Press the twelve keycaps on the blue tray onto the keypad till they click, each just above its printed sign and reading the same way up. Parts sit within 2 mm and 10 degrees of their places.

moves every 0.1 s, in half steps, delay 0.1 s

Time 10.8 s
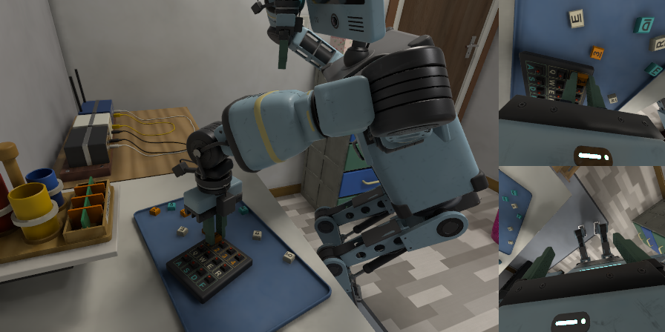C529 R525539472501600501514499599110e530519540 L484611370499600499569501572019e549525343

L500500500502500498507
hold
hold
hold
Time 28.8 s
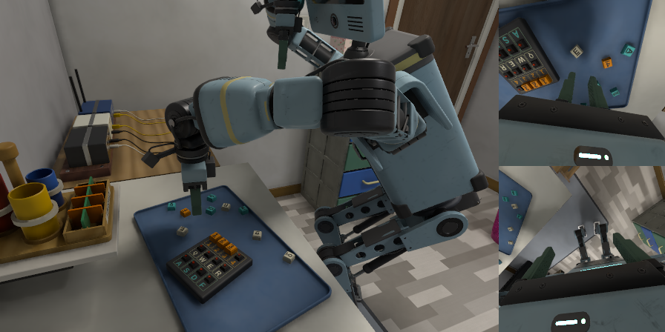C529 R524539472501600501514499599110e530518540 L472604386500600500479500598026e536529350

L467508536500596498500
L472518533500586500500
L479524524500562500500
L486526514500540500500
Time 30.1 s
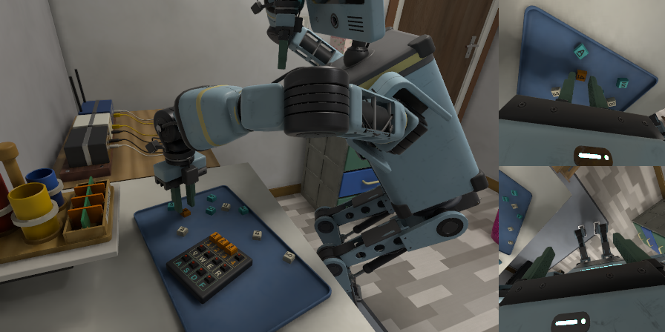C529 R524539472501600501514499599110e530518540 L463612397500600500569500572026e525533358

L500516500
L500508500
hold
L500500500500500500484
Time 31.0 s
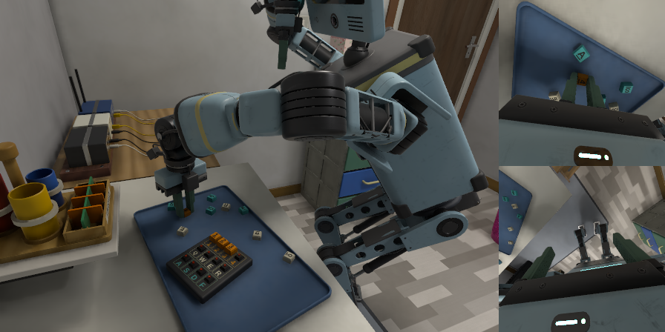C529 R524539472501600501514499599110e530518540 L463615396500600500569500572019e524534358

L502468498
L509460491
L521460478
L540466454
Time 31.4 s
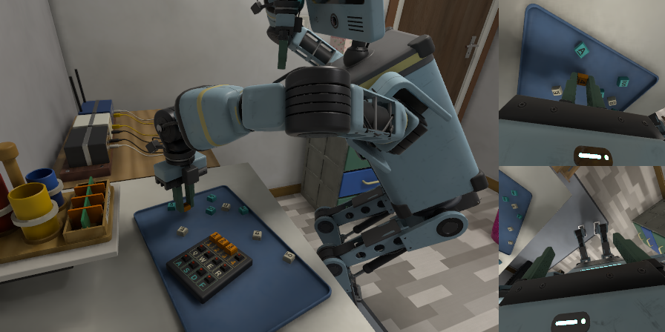C529 R524539472501600501514499599110e530518540 L463610396500600500569500572019e526532357

L556472434
L568484422
L575494416e586542424
L575500414
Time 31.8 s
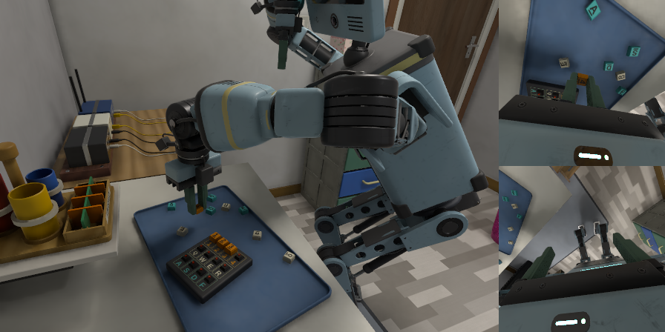C529 R524539472501600501513499599110e530518540 L474604383500600500569500572019e540533345

L575502414
L572502418
L565502429
L547510447
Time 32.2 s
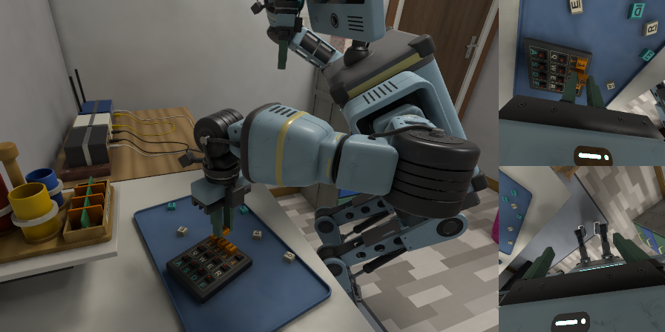C529 R524539472501600501513499599110e530518540 L490604365499600500570500572019e559548331

L528516467
L514512484
L505508495
hold
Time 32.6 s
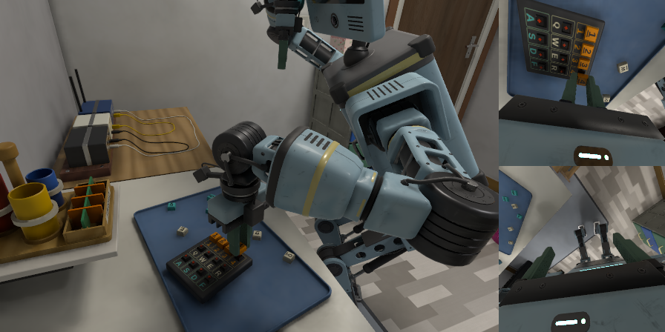C529 R524539472501600501514499599110e530518540 L497606357500600500570500572019e567561328

hold
hold
L498506500
L496512500
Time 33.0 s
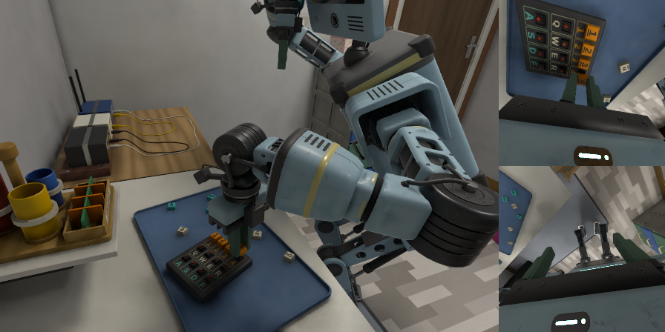C529 R524539472501600501514499599110e530518540 L497607357500600500570500572019e568561327

L496514498
L498516500
L500516500
L500514500
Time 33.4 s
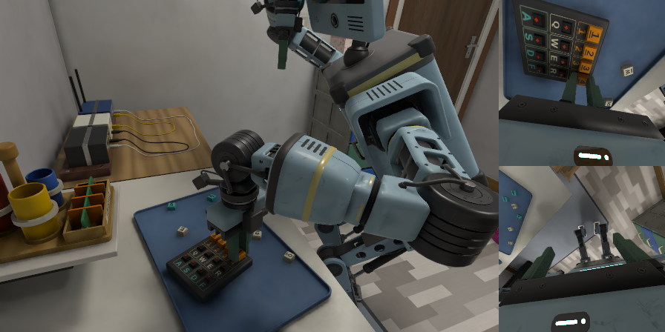C529 R524539472501600501514499599110e530518540 L497610357500600500570500572019e567561328

L500512500
L500518500
L500524500
L500526498
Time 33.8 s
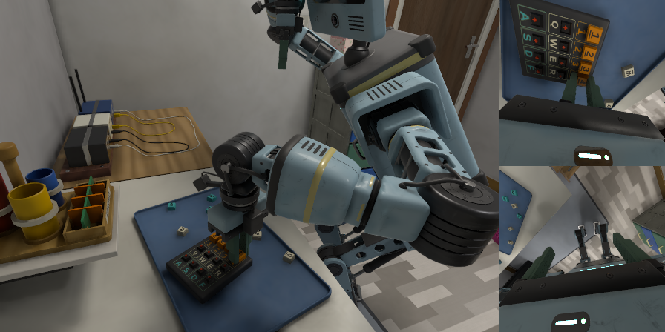C529 R525539472501600501513499599110e530518540 L497611357499600499570501572019e567561328

hold
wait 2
L500514500
L502502500
L502500500
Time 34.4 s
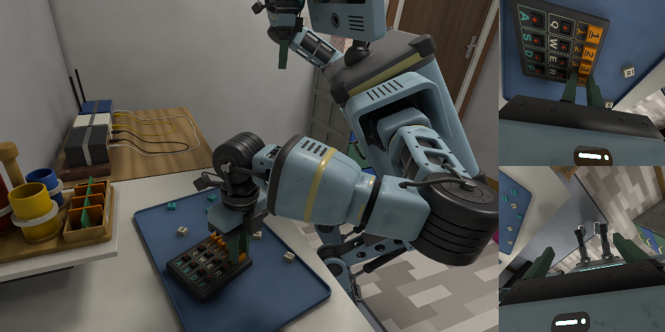C529 R525539472501600500514499599110e530518540 L497611357500600499570501572019e567561328

L500500500500500500510
L500500500500500500507
hold
hold
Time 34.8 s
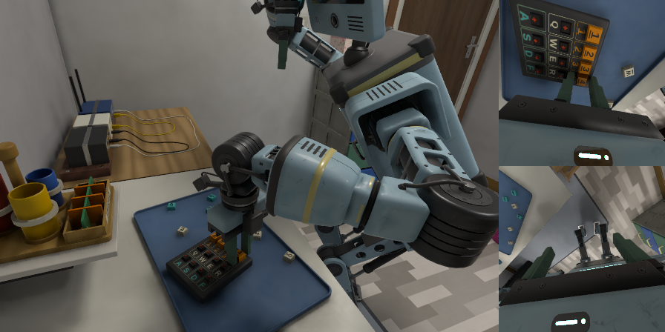C529 R524539472501600501514499599110e530518540 L497610357500600500570500572026e567561328

L500496500
L500482500
L502468500500502500500
L508468501500510500500
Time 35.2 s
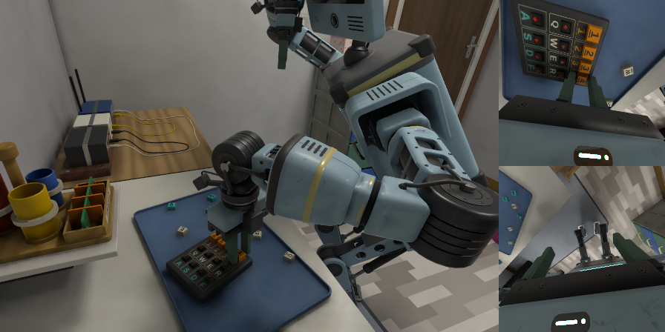C529 R524539472501600501514499599110e530518540 L497609357500600500570500572026e567561328

L514476504500522500500
L528488505500544498500
L541496507500564498500
L552500506500580498500
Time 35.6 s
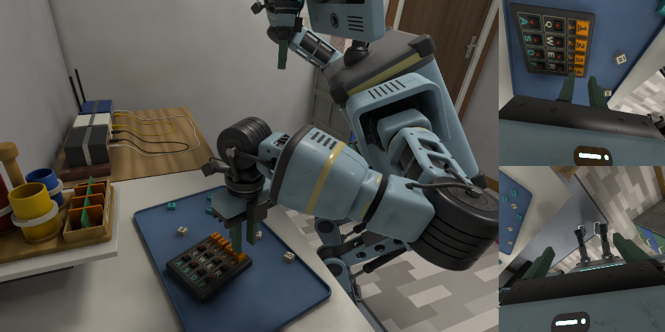C529 R524539472501600501513499599110e530518540 L500604358500600500581500558026e569564327

L555502509500586498500e532554502
L555500509502588498500e538540501
L557502509502588498500e544522499
L553510508500584498500e544510499
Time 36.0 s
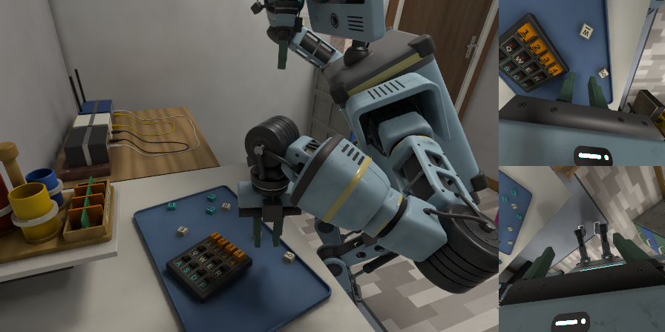C529 R524539472501600501514499599110e530518540 L511604359500600500600500500026e576575327

L545518507500574500500e546502500
L532524506500554500500e540498499
L520526502500534498500e526496499
L510520501500516498500e514498500
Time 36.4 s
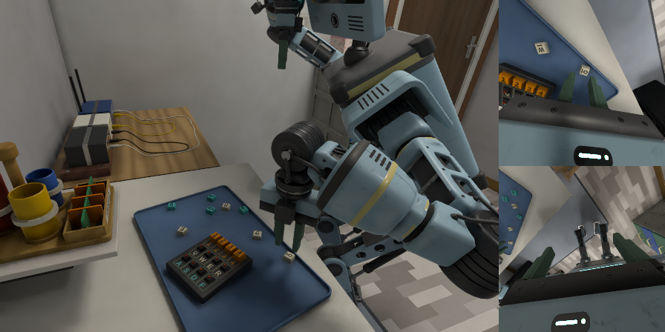C529 R524539472501600501513499599110e530518540 L521607361500600500586500449026e586576327

L504512500
hold
hold
hold
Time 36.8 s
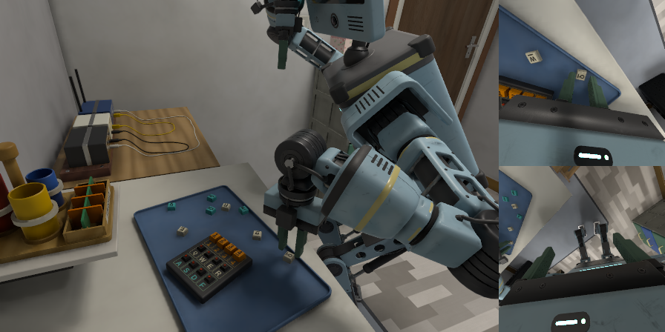C529 R524539472501600501514499599110e530518540 L523610361500600500582500443026e588576327

L494504499
L490508497
L492512497
L496514500
L500518500
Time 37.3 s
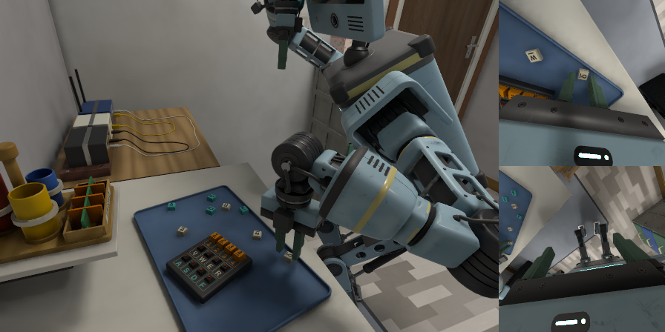C529 R524539472501600501514499599110e530518540 L521611361500600500582500443026e588576327

L502520500
L500514500
L500506500500500500484
L500502500
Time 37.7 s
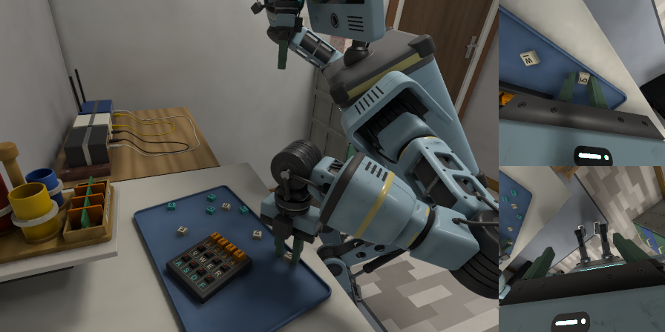C529 R524539472501600501513499599110e530518540 L521615361500600500582500443026e588576327

hold
hold
L500498500
L500484500
L498468500
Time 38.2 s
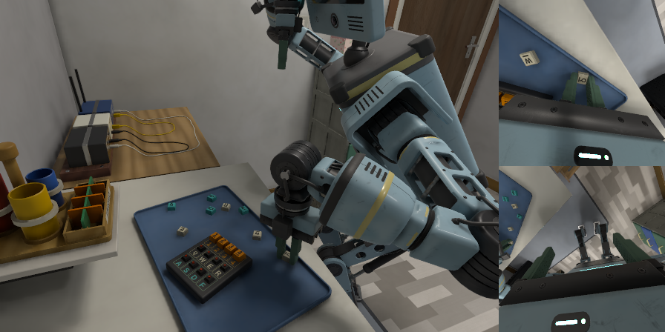C529 R524539472501600501514499599110e530518540 L521615361500600500582500443018e588576327

L488462501500490502500
L476462501500476500500
L451464502500456500500
L431472502500436500500
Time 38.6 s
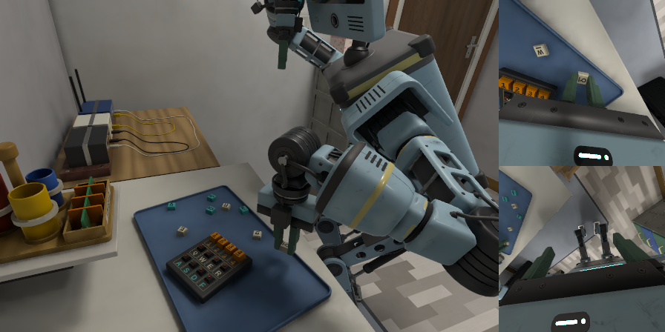C529 R524539472501600501514499599110e530518540 L519608361500600500587500451018e584574327

L415484502500422502500
L409494503498414502500
L405500503498410502500
L405502503500410502500
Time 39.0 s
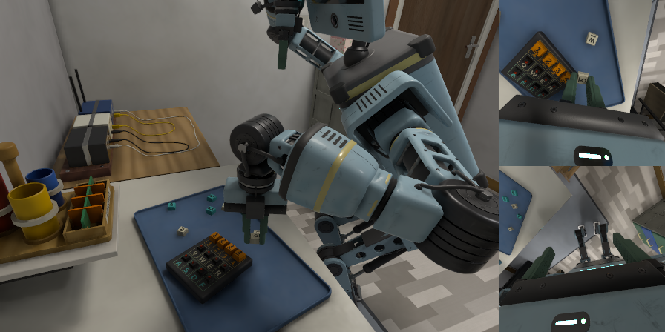C529 R524539472501600501514499599110e530518540 L502604361501600500600499503018e569561327

L411500503500416502500
L421502503500426502500e436464527
L443508501500446502500
L466514502500466502500
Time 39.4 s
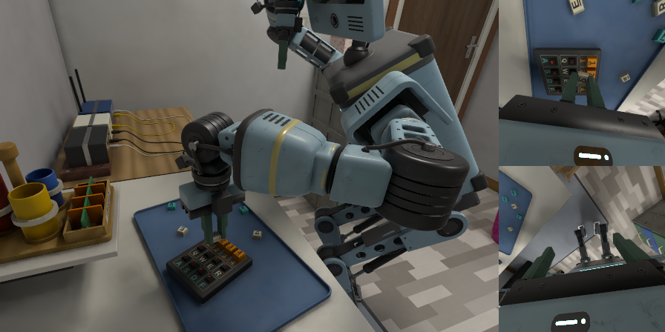C529 R524539472501600501514499599110e530518540 L483604362501600500580499560018e554550333

L484512500500484502500
L496510500
hold
hold
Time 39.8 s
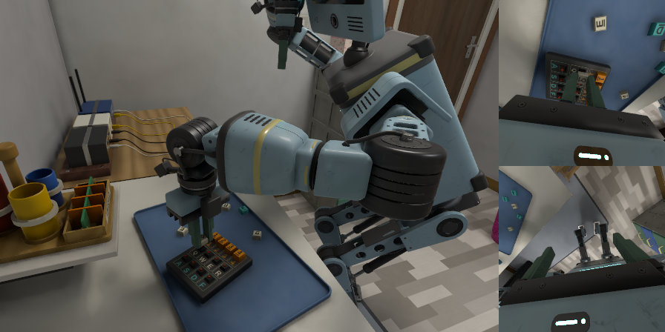C529 R524539472501600501514499599110e530518540 L478606362500600500569500572018e550549334

hold
L500504500
L498510500500498500500
L498516498
